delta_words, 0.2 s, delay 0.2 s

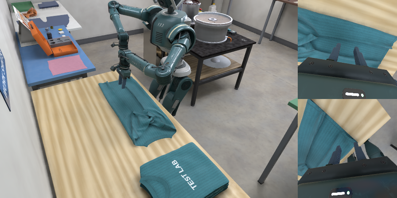R -173 814 1475, -2 100 -7, 16 8 98, 40. L -158 807 1187, -16 98 -8, -48 -1 88, 42. Base. Camera 1751, 1 61 79, 100 -2 0

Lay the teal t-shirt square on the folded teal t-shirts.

R right 14 down 12 tipaway 1 ccw 8 L left 55 down 8 away 68 cw 1 tipright 1 B500500500
